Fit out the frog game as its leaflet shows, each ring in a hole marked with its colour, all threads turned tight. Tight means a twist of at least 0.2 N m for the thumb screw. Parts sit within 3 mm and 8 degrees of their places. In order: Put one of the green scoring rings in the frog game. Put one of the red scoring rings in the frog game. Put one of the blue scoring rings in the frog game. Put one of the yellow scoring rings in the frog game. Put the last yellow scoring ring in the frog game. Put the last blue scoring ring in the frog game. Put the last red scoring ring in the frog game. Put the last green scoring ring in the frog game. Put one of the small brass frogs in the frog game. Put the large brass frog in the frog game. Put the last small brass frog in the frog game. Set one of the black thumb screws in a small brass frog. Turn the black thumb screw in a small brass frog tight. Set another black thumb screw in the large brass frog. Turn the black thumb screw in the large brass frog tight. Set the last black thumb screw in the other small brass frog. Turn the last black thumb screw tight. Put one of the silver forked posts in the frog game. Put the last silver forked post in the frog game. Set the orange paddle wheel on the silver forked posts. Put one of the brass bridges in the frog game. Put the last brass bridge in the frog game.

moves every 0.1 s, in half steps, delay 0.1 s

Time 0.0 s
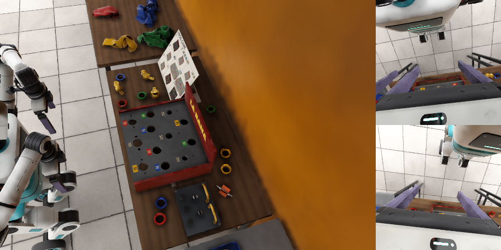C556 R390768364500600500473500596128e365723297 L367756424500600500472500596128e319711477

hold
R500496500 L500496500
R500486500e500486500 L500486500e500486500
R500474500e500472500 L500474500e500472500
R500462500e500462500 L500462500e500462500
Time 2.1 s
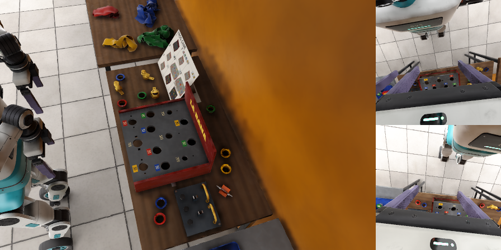C556 R390732364500600500473500596128e365686297 L367719424500600500473500596128e319675477

hold
hold
hold
hold
B506500500
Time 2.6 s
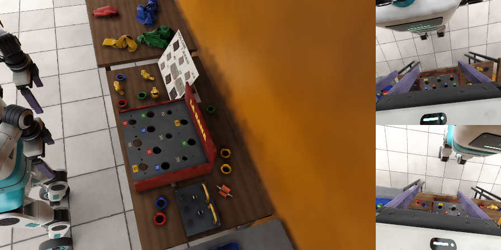C556 R390732364500600500473500596128e365686297 L367719424500600500473500596128e319675477

B517500499
B530500497
B542500496
B552500496
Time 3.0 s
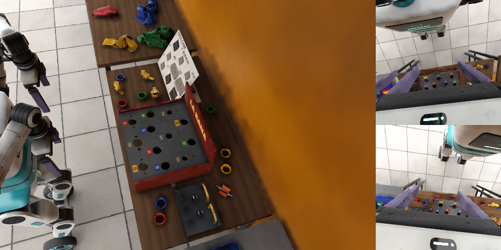C556 R401732367500600500473500596128e376686299 L379719427500600500473500596128e331674480

B558500496
B561500495
B561499495
B559499495
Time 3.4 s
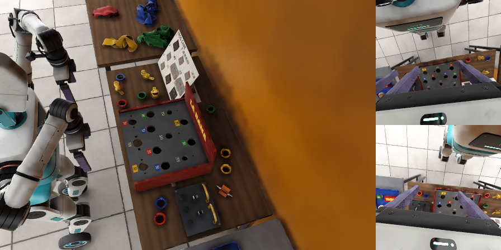C556 R423732372500600500475500597128e394686304 L402719432500600500474500597128e351674485

B554500495
B546500496
B536500497
B524500498
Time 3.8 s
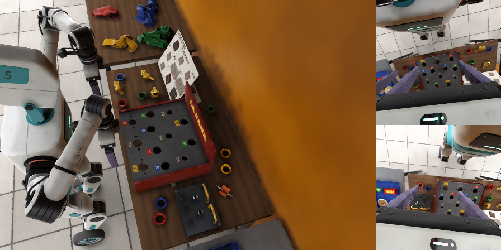C556 R445732376500600500476500597128e416686309 L425719437500600500476500597128e376674491

B511500499
B505500506
B509500519
R501500502 B517500534
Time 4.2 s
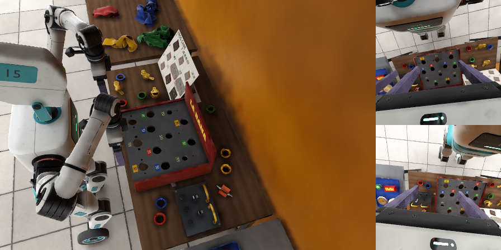C556 R450731378500600500475500597128e423686311 L429719439500600500475500597128e382675493

B526501548
R505502504 B532502559
L500500503 B535502565
B536502567
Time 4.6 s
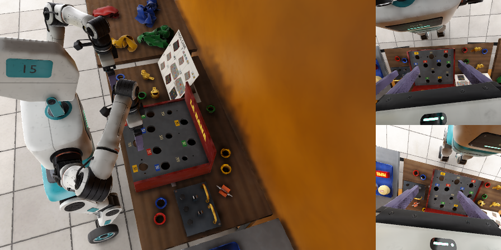C556 R465732397500600500460500592128e445686324 L434719453500600500460500592128e380674498

L498500501 B534502565
B530502558
B525501548
B518501534
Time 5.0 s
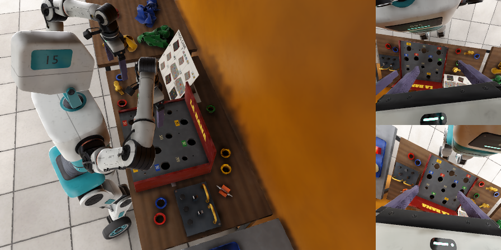C556 R478732422500600500443500582128e474686347 L437719471500600500443500582128e375675505

L500498497 B509500518
hold
R498498494
hold
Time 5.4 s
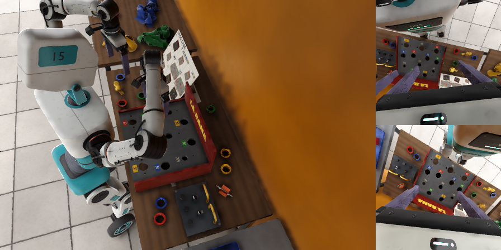C556 R480732428500600500439500580128e482686356 L437719476500600500439500579128e373675507

hold
hold
R519508492500512500500 L511512512500484500500
R539516482500530500460 L521524526500466500460
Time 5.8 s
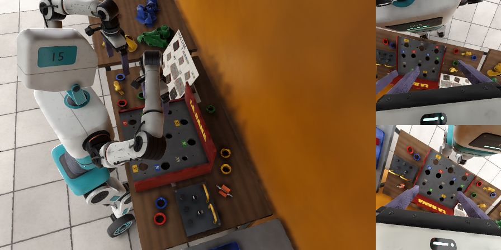C556 R481732427500600500440500580128e482686356 L437719476500600500438500579128e373675507

R563528474500552500460e522530476 L535538539500444500460e507502500
R581536469500572500460 L542548548500424500460
R586538465500582500500e525538472 L543550550500416500460e520510510
R582536466499586498500e521534478 L541546550500414500500e524512512
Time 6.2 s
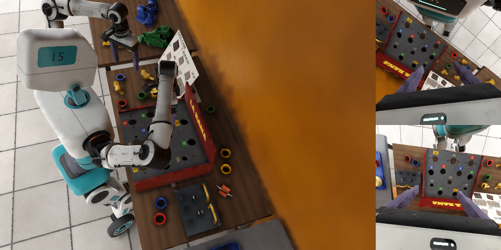C556 R495738421499600500481500598118e486692351 L445728485500600500409500541088e375675507

R578534468499588498473e518530480 L539542548502412499500e523514515
R575532471499588498500e517532483 L536540543502410499500e526516519
R572530470499588498500e512526486 L535540542500410500500e523516515
R571530471499588498500e512524489 L536540540500412500500e524518517
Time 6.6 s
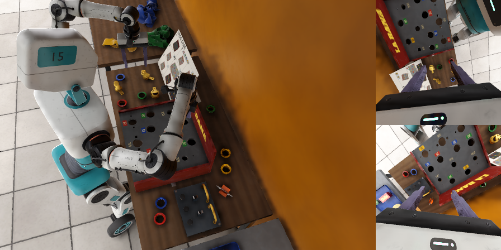C556 R512746414499600500547500588080e490699346 L454738495499600500403499474079e381678511

R569530473500590497500e513526491 L534538540502412499500e525516511
R567530474502590499500e510520493 L534538540502412499500e524518512
R566530472500588500500e510518497 L534538540502412499500e527522513
R567528474499588498500e514522502 L534538540502412499500e528522515
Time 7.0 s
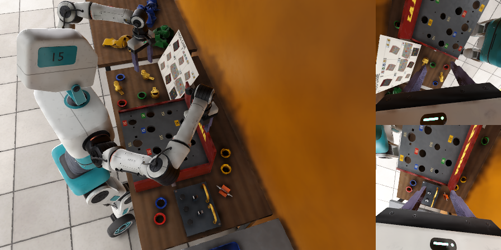C556 R528752408499600500592501538080e493704344 L461746504499600500441499419079e387682514

R569530473499588498500e512518503 L534538540500412500500e529526516
R571530471499588498500e509510506 L535540542500412500500e530528515
R572532470500588497500e514518509 L536540543502412499500e530532515
R575532471500588497500e517520513 L539542544502412499500e533538518
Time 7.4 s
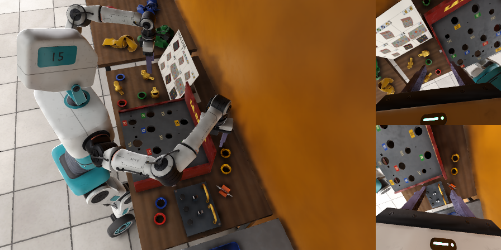C556 R543759401499600500596501471080e496708345 L469755513499600499505499400079e394688517

R580534467499588498500 L540544545502410499500e534540517
R583536468499586498500e523520528 L541546547502412499500e538542512
R581536469500578497500e523526532 L541548550502418499500e541542505
R575532471500566497500 L540546545502428499500e541546505
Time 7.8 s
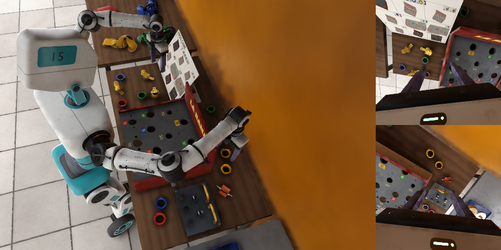C556 R561767394499600500557500418080e500712350 L478765523500600500566500425079e402697520

R555524478499546498500 L531534537502448499500
R535516487499526498500 L520522525500468500500
R518506494500512497500 L509510513500484500500
L502504503502496499500
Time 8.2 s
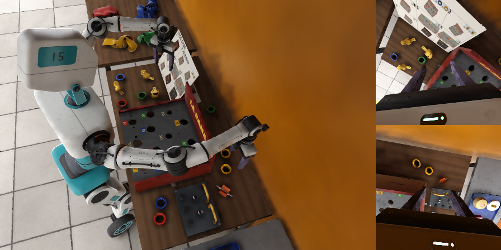C556 R571772390499600500529500404080e504716358 L484772530499600499588500453079e410706520

L500500500
hold
hold
hold
hold
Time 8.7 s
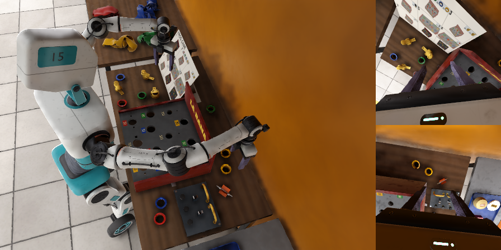C556 R572772390500600500529500404080e504716358 L484772530500600500588500453079e410706520

L487520502499504498500
L470542507499506498500
L451568511500512500500e450514551
L437588511500518500500e443526561
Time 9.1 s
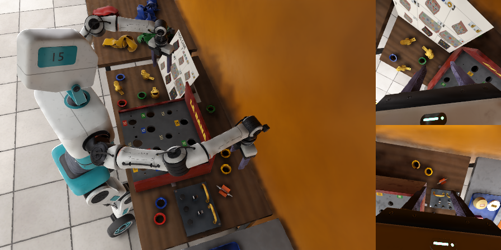C556 R572772390500600500529500404080e504716358 L480778531500600500587500450079e406706524

L431600513500522500500
L429602514500524500500
L428602513498524501500e443548551
L428604513498524501500
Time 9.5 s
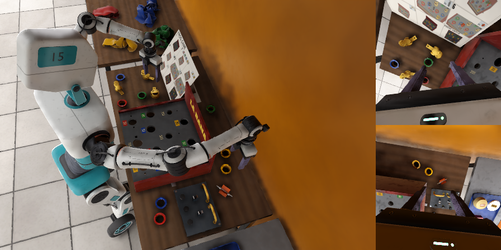C556 R572772390500600500529500404080e504716358 L464801534500600500577500436079e393712536

L435608512500524500500e452562539
L441608510500522500500e462564532
L454604508500518500500e476558522
L469594505500514500500e489562515
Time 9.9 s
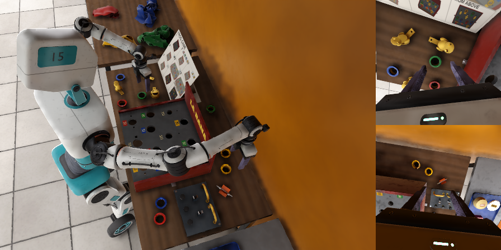C556 R572772390500600500529500404080e504716358 L451824537500600500564500424079e383725545

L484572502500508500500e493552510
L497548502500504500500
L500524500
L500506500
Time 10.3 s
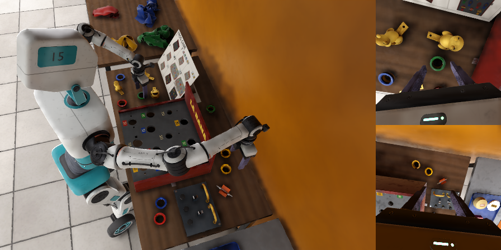C556 R572772390500600500529500404080e504716358 L448839537500600499560500420079e382736547

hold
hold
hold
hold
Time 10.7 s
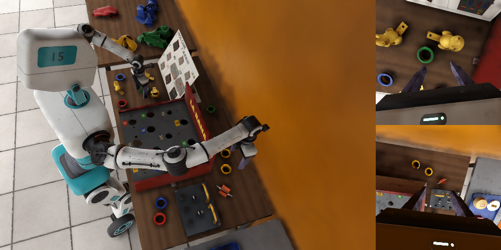C556 R572772390500600500529500404080e504716358 L448839537500600500560500420079e382736547

hold
hold
L503498510500520500500
L504494522500542500500
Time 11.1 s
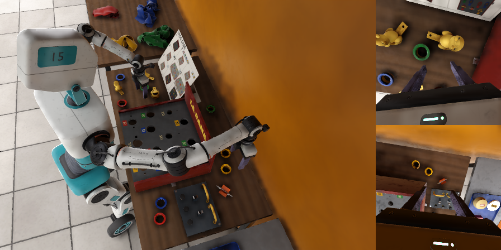C556 R572772390500600500529500404080e504716358 L448839537500600500558500419079e382736547

L503492528500560500500
L504492529500574500500
L503492532500580500500
L505492531502580499500
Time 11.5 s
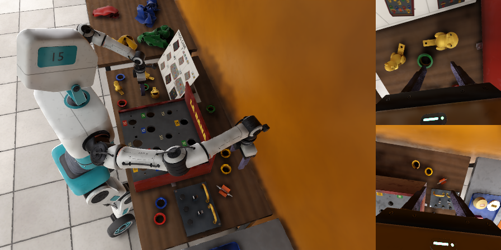C556 R572772390500600500529500404080e504716358 L449837544500600500513500401079e381737548

L504492529502574499500e500498500
L504494529500562500500
L503508518500536500500
L499522506500512500500
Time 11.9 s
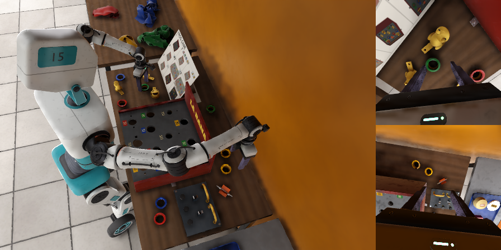C556 R572772390500600500529500404080e504716358 L450836550500600500463500407079e381737548

L500518500
hold
L500500500
hold
hold
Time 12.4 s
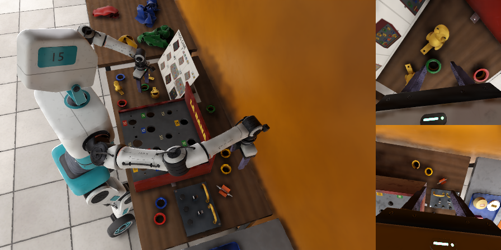C556 R572772390500600500529500404080e504716358 L449839550500600500461500408079e381739548

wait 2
L501504519
L503512535
L501520526
L501526509
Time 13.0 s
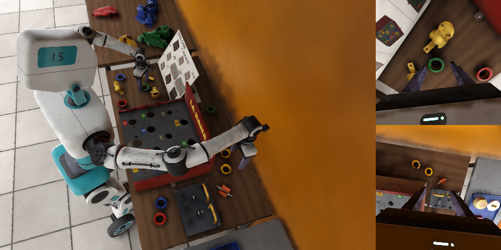C556 R572772390500600500529500404080e504716358 L450840554500600500461500408079e382740548

L501524502
L500520500
L500510500
hold
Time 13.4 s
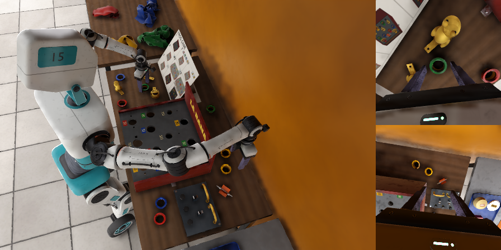C556 R572772390500600500529500404080e504716358 L450845555500600500461500408079e383743547

hold
L500500500500500500460
L500500500500500500460
L500500500500500500460
hold
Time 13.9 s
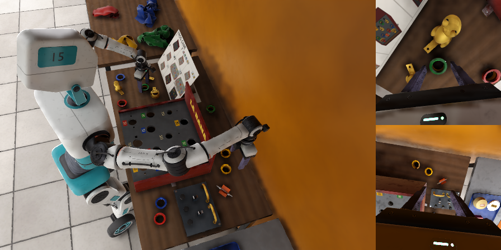C556 R572772390500600500529500404080e504716358 L450845555500600500461500408079e383744547

L500500500500500500460
L500500500500500500460
L500500500500500500490
L500500500500500500490
L500500500500500500490
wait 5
L500476500
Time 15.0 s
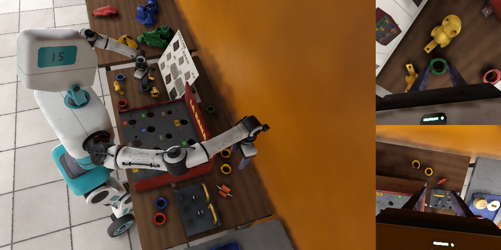C556 R572772390500600500529500404080e504716358 L450845555500600500461500408056e383744547

L500450497500502500500
L504422485500506500500
L507406468500510500500
L513404446500512500500e496444495
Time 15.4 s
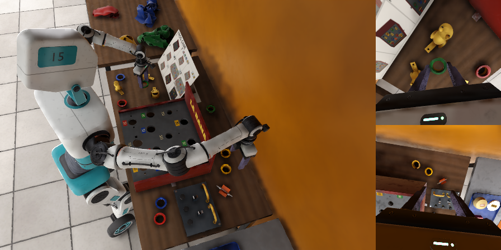C556 R572772390500600500529500404080e504716358 L450832553501600500458501409056e381739548

L520416424498512501500
L523434405500514503500
L525448391498516501500
L529458383500516500500
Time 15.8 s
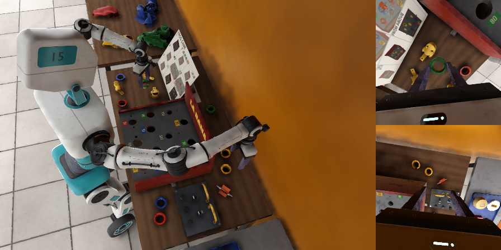C556 R572772390500600500529500404080e504716358 L455816535500600500449500414056e382728546

L530464380500516500500
L528468379498516501500e558472468
L528472379497516500500e562474463
L529484383499514498500e564484459
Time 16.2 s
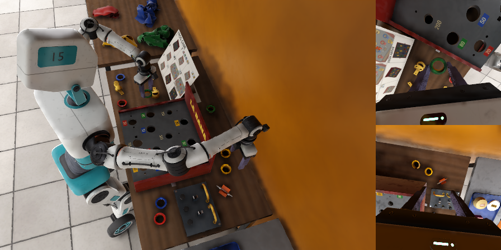C556 R572772390500600500529500404080e504716358 L461808508500600501439500421056e393722540

L526496393499512498500e565492456
L519520417498508501500
L512542445498506501500
L506548474
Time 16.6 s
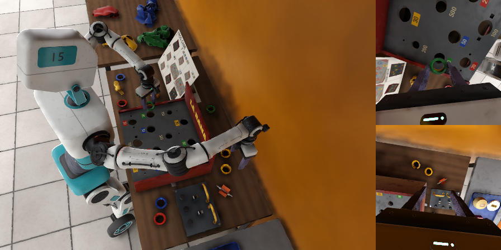C556 R572772389500600500529500404080e504716358 L465810487499600500433500426056e407720531

L503540493
L500522500499500498500
hold
hold
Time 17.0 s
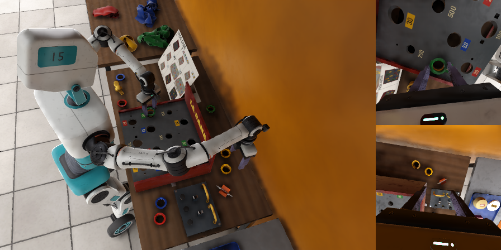C556 R572772390500600500529500404080e504716358 L466817485500600500432500427056e411725530

hold
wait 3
L501506504
L499514506
L498514504
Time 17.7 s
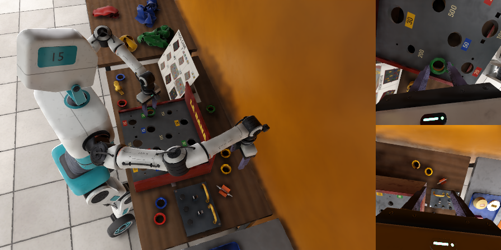C556 R572772390500600500529500404080e504716358 L466818486500600500432500427056e411725530

L498512501
L500514500
L500514500
L500508500
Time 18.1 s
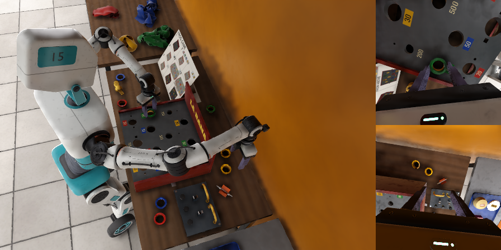C556 R572772390500600500529500404080e504716358 L466821486500600500432500427056e411727530

hold
L500500500
hold
L500500500
L500506500
L500510500500500500512
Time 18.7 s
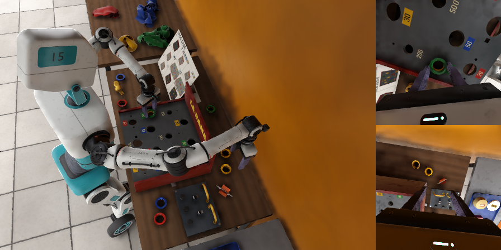C556 R572772390500600500529500404080e504716358 L466822486500600500432500427056e411728530

L500508500
hold
hold
L500496500
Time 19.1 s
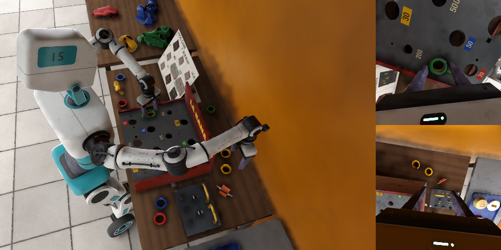C556 R572772390500600500529500404080e504716358 L466823486500600500432500427068e411728530

L498476501
L494456505500500500512
L474448519
L453450534
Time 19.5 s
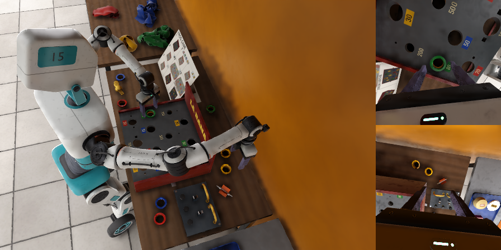C556 R572772390500600500529500404080e504716358 L463815488500600500432500427080e407724532

L427466553e420472543
L406484565e397480549
L397496572
L396508575
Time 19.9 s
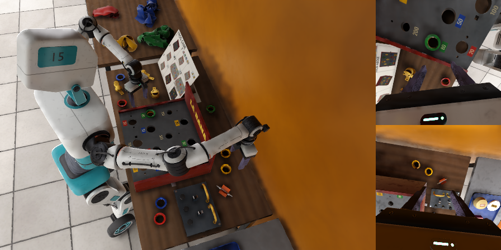C556 R572772390500600500529500404080e504716358 L447810499501600500432500427080e392720540

L400520570
L408532564
R502500499 L420552557e409532514
L433572548e430542509
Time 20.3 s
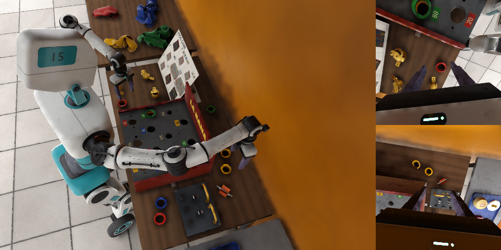C556 R572772390500600500529500404080e504716358 L426816514501600499432500427080e365725548

L455586533e459556508
L472590520
L489572508
L497548502e507530503
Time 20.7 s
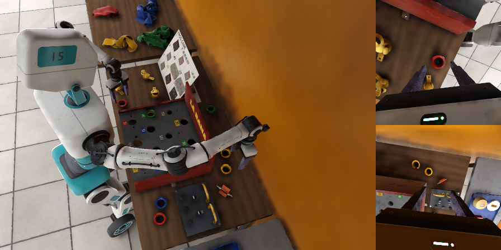C556 R572772390500600500529500404080e504716358 L417834521500600499432499427080e355736550

L500524500e506518501
Le498504501
hold
hold
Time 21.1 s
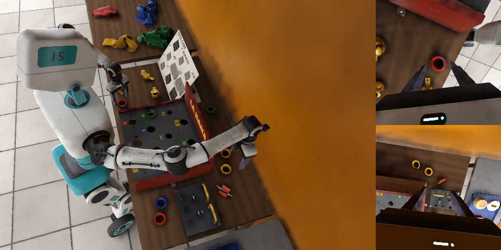C556 R572772390500600500529500404080e504716358 L417839521500600500432500427080e356739550

hold
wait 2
L501516502
L503530500
L502532499
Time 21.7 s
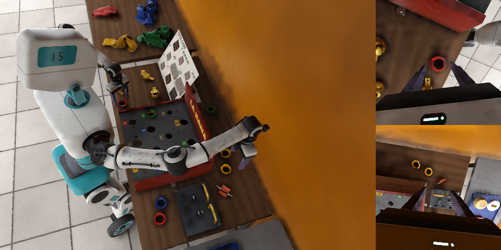C556 R572772389500600500529500404080e504716358 L418840521500600500432500427080e357740550

L500524500
L500514500
hold
hold
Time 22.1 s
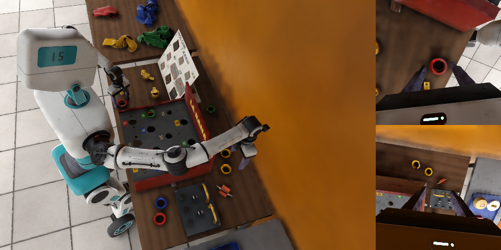C556 R572772389500600500529500404080e504716358 L418846521500600500432500427080e359742551

L500498500500500500460
L500498500500500500460
L500500500500500500460
hold
L500500500500500500460
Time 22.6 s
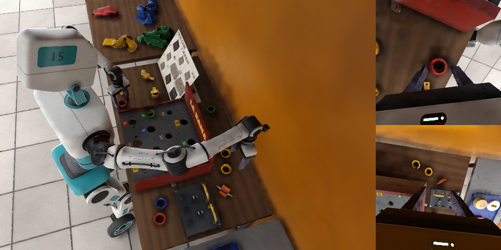C556 R572772389500600500529500404080e504716358 L418845521500600500432500427063e359742551

L500500500500500500490
L500500500500500500490
L500500500500500500490
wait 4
L502476499
L502448496
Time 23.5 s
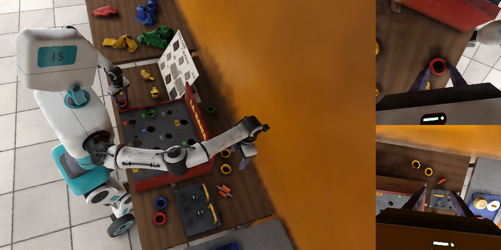C556 R572772390500600500529500404080e504716358 L418845521500600500432500427056e359742551

L506422488
L511408475e500460497
L521408458e525456497
L530418439e551458495
